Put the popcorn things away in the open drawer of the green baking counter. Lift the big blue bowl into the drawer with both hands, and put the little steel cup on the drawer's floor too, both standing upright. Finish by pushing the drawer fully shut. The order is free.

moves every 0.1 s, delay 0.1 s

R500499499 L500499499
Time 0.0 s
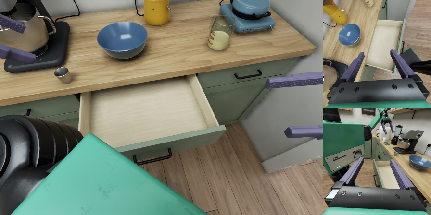C558 R542554286402518504504500600080e595580222 L432549319549577541551513415080e396562254

R500502498 L500502499
R500510498e500509499 L500509498e500510499
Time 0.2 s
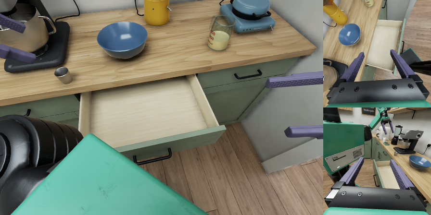C558 R542554286402518504504500600080e595580222 L432550319549577541551513415080e396562254

R500518499e500518500 L500517498e500519499
R500523499e500523500 L500523499e500523500
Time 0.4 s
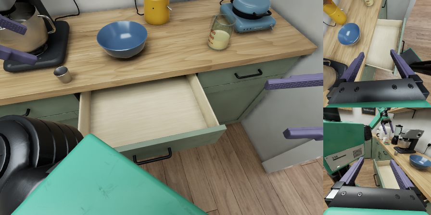C558 R542555286402518504504500600080e595581222 L432550319549577541551513415080e396563254

R500523499e500523500 L500523499e500523499
R500520499e500522501 L500520499e500522501
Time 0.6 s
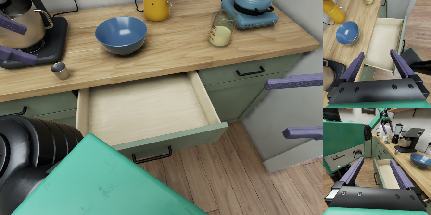C558 R542555286402518504504500600080e595581221 L432550319549577541551513415080e396563254

R500513498e500517502 L500513498e499516503
R500505498
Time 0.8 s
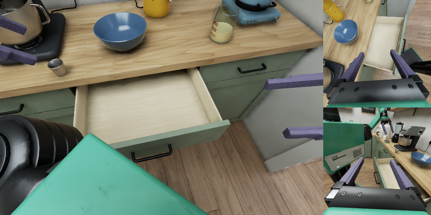C558 R542554286402518504504500600080e595581222 L432550319549577541551513415080e396562254

L500501499
hold
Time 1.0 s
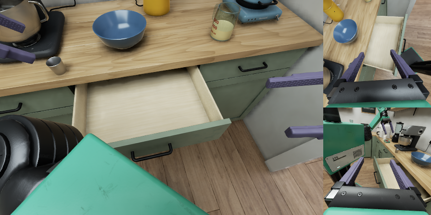C558 R542554286402518504504500600080e595580222 L432549319549577541551513415080e396562254

hold
hold
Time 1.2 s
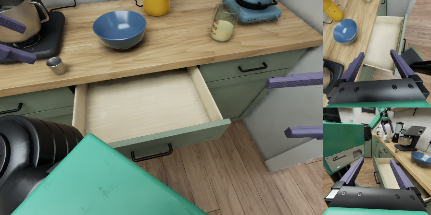C558 R542554286402518504504500600080e595581222 L432550319549577541551513415080e396562254

R500500499 L495503502500497500500
L490507507500494499500
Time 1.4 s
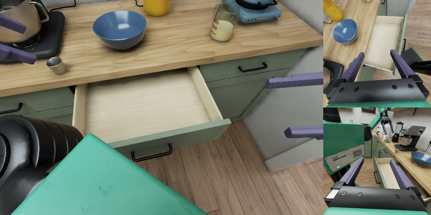C558 R542554286402518504504500600080e595581222 L432550320548577541552513416080e396563254

L484513512500491498500
L478518516500487498500
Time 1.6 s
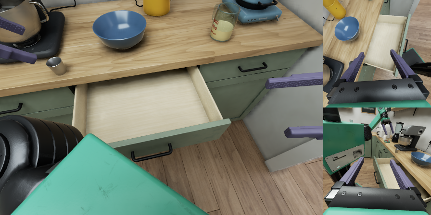C558 R542554286402518504504500600080e595581222 L428553322546577544558512419080e397564252

L473521520499484498500
L470523523499483497500
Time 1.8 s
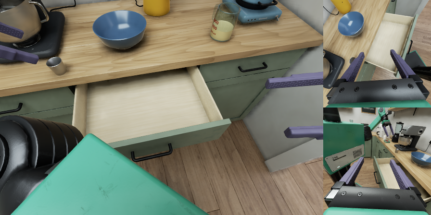C558 R542554286402518504504500600080e595581222 L423557327543576549567510426080e398565250

L469525524500482497500
L468526524500481498500e504511496
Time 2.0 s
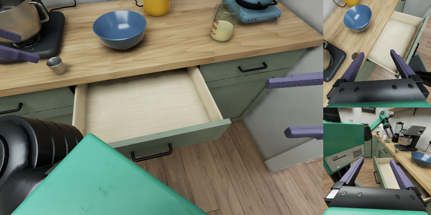C558 R542554286402518504504500600080e595581222 L417563332538576553576508435080e399567248

L468526524499481498500e503516506
L469526525499481497500e503515508
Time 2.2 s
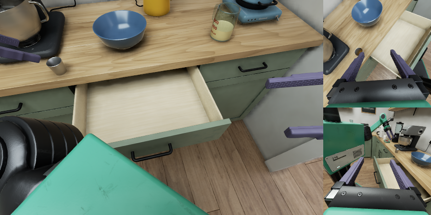C558 R542554286402518504504500600080e595580222 L410568338532575557584506446080e399570249

L470528527500482497500e502509506
L471532528500482498500e502507502
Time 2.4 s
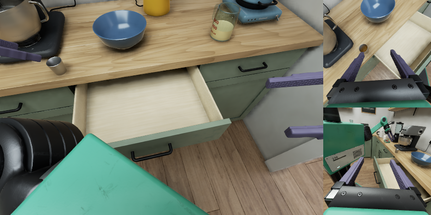C558 R542554286402518504504500600080e595581222 L403575343526575561590503457080e400572250

L474535528500484498500e501507505
L479536528500486499500
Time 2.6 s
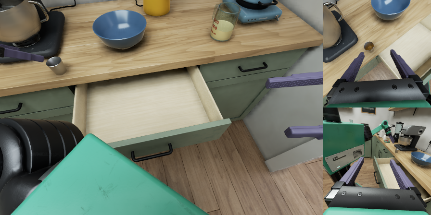C558 R542554286402518504504500600080e595580222 L398582350520575563595501468080e400573251

L486536526500489499500
L492533523500493499500
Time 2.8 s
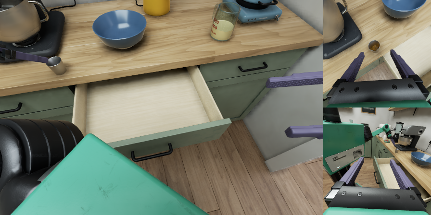C558 R542553286402518504504500600080e595580222 L394590355516575564597500476080e400574253

L497525517500496500500
L500517511
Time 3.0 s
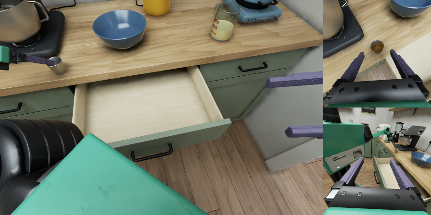C558 R542553286402518504504500600080e595580222 L394596359514575564598500479080e400575255

L501508505
hold
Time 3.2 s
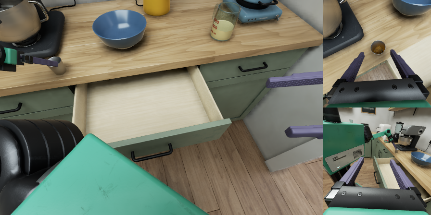C558 R542553286402518504504500600080e595580222 L394599361514575564598500480080e400575255

hold
hold
hold
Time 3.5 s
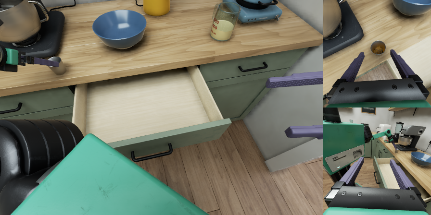C558 R542554286402518504504500600080e595580222 L394599361513575564598500480080e400575255

hold
L500498498
L500497497
hold
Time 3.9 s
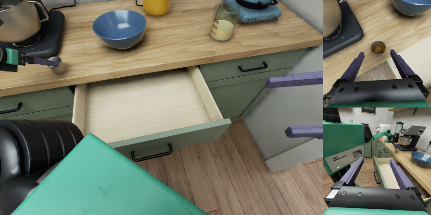C558 R542554286402518504504500600080e595580222 L394598361513575564598500480080e400575255

hold
hold
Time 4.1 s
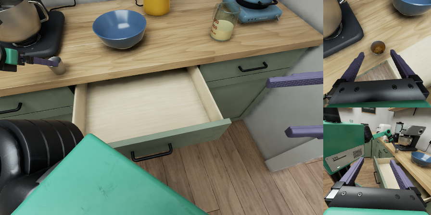C558 R542553286402518504504500600080e595580222 L394598361513575564598500480080e400575255

L502504503
L503510508
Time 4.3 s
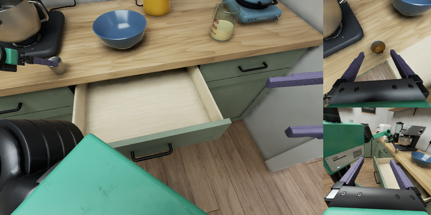C558 R542553286402518504504500600080e595580222 L394599361513575564598500480080e400575256

L504516514
L505520517
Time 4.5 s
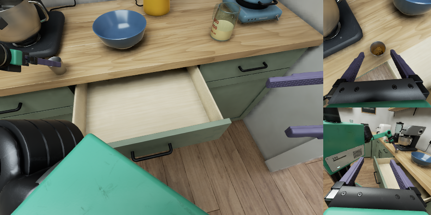C558 R542553286402518504504500600080e595580222 L395602365514575564598500479080e400576258

L505519516
L504516513
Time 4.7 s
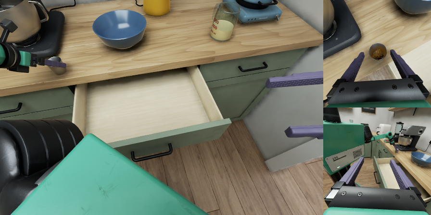C558 R542553286402518504504500600080e595580222 L396607368514575564598500479080e400576260

L503512510
L503509507
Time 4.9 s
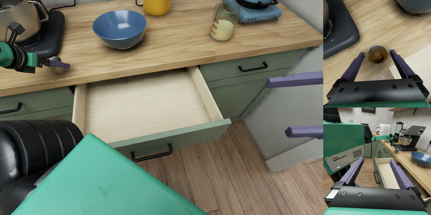C558 R542553286402518504504500600080e595580222 L396610371514575564598500479080e400576262

L502504503
hold
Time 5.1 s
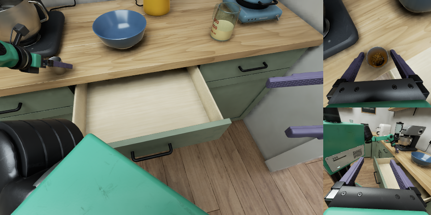C558 R542553286402518504504500600080e595580222 L397611372514575564598500479080e400576263

L500499499
L500499499501500500460
L500499499500500500460
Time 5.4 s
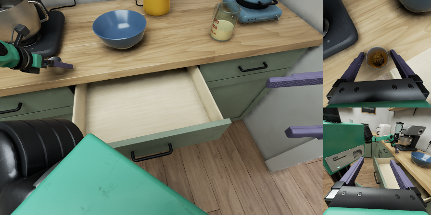C558 R542553286402518504504500600080e595580222 L397611372513575564598500480080e400577263

L500498499500500500460
L500498499500500500460
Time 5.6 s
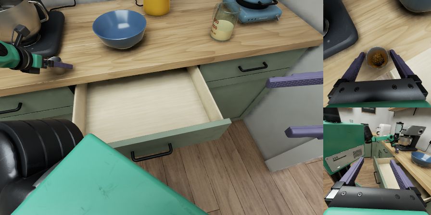C558 R542553286402518504504500600080e595580222 L397611372514575564598500479051e400576263

L500499498500500500490
L501499498500500500490e502503501
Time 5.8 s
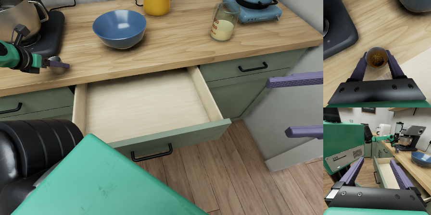C558 R542553286402518504504500600080e595580222 L397611372514575564598500480050e400576263

L501494498500500500490
L500487499
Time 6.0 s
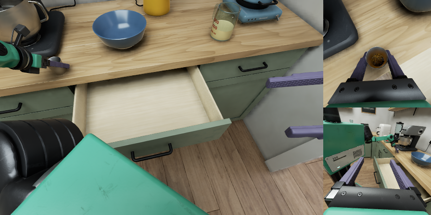C558 R542554286402518504504500600080e595580222 L397612372514575564598500480050e400577263

L501478496
L502468490
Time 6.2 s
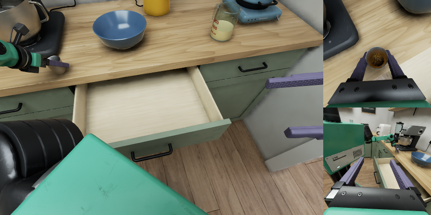C558 R542554286402518504504500600080e595581222 L397608372514575564598500480050e400576263

L504462485e497493494
L504461483e498495494
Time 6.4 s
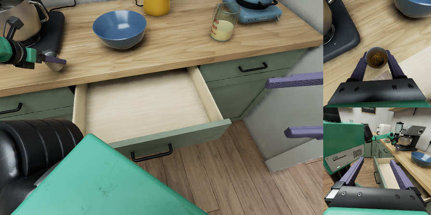C558 R542554286402518504504500600080e595581221 L397601369513575564598500480050e399574261

L504466484
L503474488
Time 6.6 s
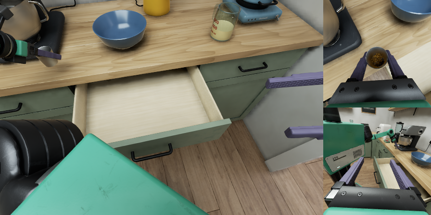C558 R542554286402518504504500600080e595580222 L398593366513575565598500480050e398573260

L502484492
L501493496
